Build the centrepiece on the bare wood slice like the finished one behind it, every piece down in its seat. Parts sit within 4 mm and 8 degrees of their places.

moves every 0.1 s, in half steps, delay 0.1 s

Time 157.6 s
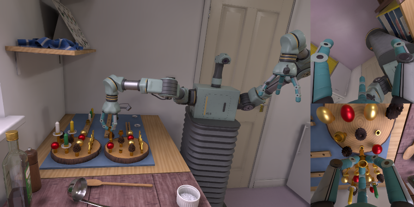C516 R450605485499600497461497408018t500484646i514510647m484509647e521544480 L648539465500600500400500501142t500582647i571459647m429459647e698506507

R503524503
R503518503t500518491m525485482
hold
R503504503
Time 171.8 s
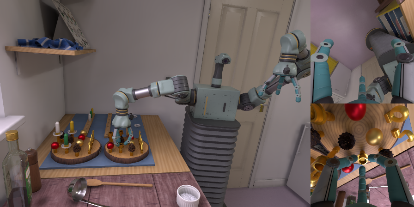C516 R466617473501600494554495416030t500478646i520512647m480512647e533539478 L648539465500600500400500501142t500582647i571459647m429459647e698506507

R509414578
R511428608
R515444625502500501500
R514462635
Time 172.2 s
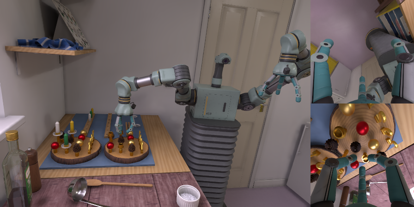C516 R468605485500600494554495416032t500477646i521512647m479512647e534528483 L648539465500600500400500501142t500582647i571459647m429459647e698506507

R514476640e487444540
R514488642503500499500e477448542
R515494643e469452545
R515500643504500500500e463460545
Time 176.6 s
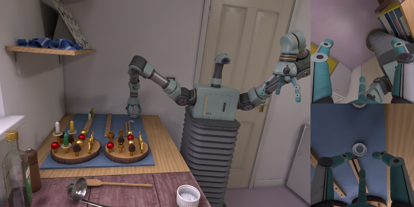C516 R468625595500600500583500445056t500464646i531518647m469518647e478524540 L648539465500600500400500501142t500582647i571459647m429459647e698507507

R503512503
R503506503
hold
hold
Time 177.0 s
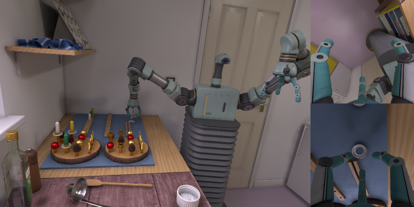C516 R468627595500600500583500445056t500464646i531518647m469518647e476526541 L648539465500600500400500501142t500582647i571459647m429459647e698507507

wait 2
R501490503500498500500
R500482504500494500500
R499472508500486500500
R498468510500480500500
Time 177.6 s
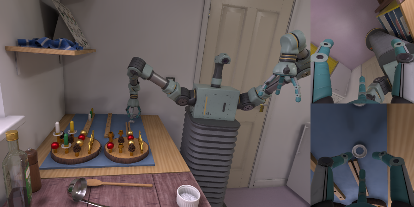C516 R468627595500600500584500445056t500464646i531518647m469518647e477526541 L648539465500600500400500501142t500582647i571459647m429459647e698507507

R494470513500472500500
R493474515500466500500e506488505
R492480514500466500500e500498500
R494488513500472500500e496506498
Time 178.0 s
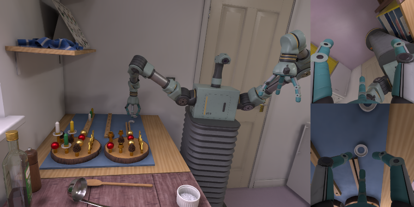C516 R467623597500600500590500457056t500464646i531518647m469518647e478523542 L648539465500600500400500501142t500582647i571459647m429459647e698507507

R496502509500480500500e492512499
R499516506
R500524504
R501526503
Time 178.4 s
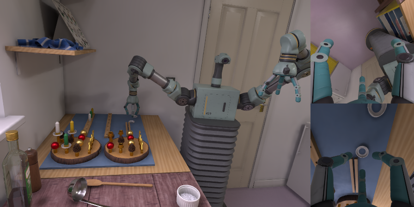C516 R466622598500600500595500469056t500464646i531518647m469518647e477524542 L648539465500600500400500501142t500582647i571459647m429459647e698507507

R501524503
R502518501
R504512502
hold
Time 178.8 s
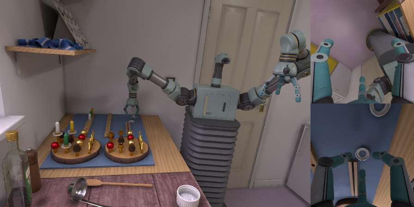C516 R466627598500600500595500470056t500464646i531518647m469518647e475527543 L648539465500600500400500501142t500582647i571459647m429459647e698507507

R503502503
R501500503
hold
hold
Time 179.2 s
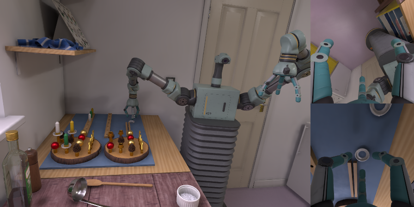C516 R466628598500600500595500470056t500464646i531518647m469518647e475527543 L648539465500600500400500501142t500582647i571459647m429459647e698507507

hold
R501506503
R502516501
R502532501e487526501
R502542501e481540498
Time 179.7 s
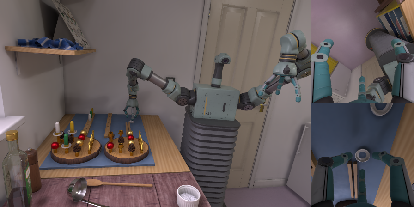C516 R466629598500600500595500470056t500464646i531518647m469518647e475528543 L648539465500600500400500501142t500582647i571459647m429459647e698507507

R501542503e479544497
R501534503
R503520503
hold
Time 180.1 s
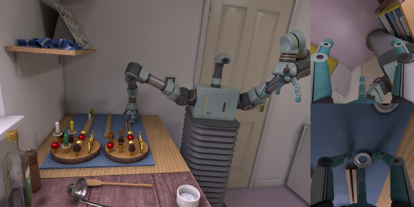C516 R466636598500600500595500470056t500464646i531518647m469518647e472534544 L648539465500600500400500501142t500582647i571459647m429459647e698506507

hold
hold
Rm500501500
hold
Rt500504500i496498500m504499500
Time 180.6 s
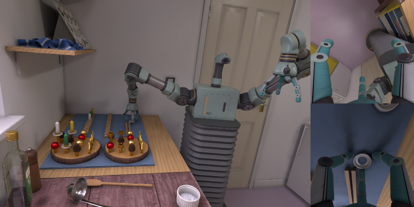C516 R466637598500600500595500470056t500464646i531518647m469517647e471535544 L648539465500600500400500501142t500582647i571459647m429459647e698507507

Rt500505500m505498500
Rt500505500
R501500503500500500500t500505500i495497500m505498500
Rt500505500i496497500m505498500
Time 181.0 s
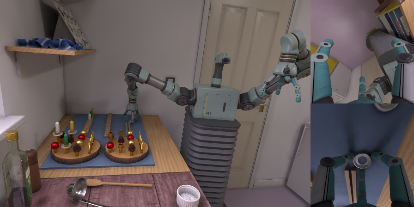C516 R466636598500600500595500470050t500469646i528516647m470517647e471535544 L648539465500600500400500501142t500582647i571459647m429459647e698506507

Rt500505500i496497500m505498500
Rt500499500i499500500m506497500
Rt500499500
Rm507497499
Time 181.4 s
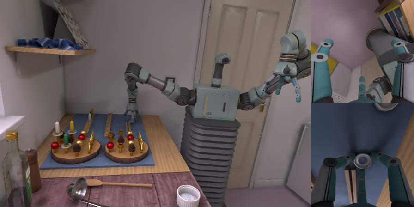C516 R466636598500600500595500470046t500472647i526515647m470517647e471535544 L648539465500600500400500501142t500582647i571459647m429459647e698506507

hold
hold
hold
Rm506497499
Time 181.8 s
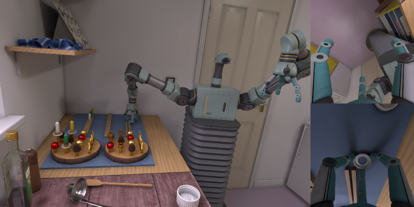C516 R466636598500600499595500470045t500471647i526516647m472516647e471535544 L648539465500600500400500501142t500582647i571459647m429459647e698506507

Rm506497500
Ri501499500
hold
Rm507496499
hold
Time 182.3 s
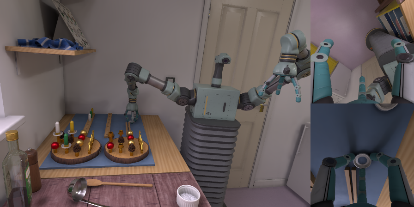C516 R466636598500600499595500470044t500471647i526515647m474515648e471535544 L648539465500600500400500501142t500582647i571459647m429459647e698506507

Rm507496499
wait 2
Rt500501500i499500500m504498499
Rt500504499i494497498m508495497
Rt500506498i492496497m510494496
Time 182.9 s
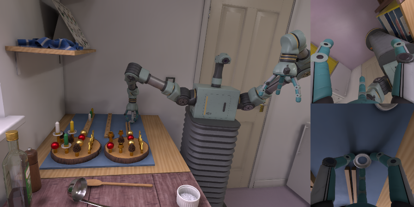C516 R466636598500600499595500470043t500471647i526515647m474515648e471535544 L648539465500600500400500501142t500582647i571459647m429459647e698506507

Rm510494496
Ri494497498
R502500505
hold
R503498508i495496498
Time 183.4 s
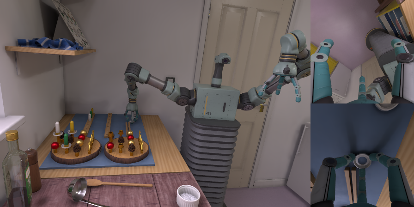C516 R466637598500600499595500470040t500472646i524514646m475514647e471535544 L648539465500600500400500501142t500582647i571459647m429459647e698506507

R502490505
R502478505
R503458499
R504440491500502500500
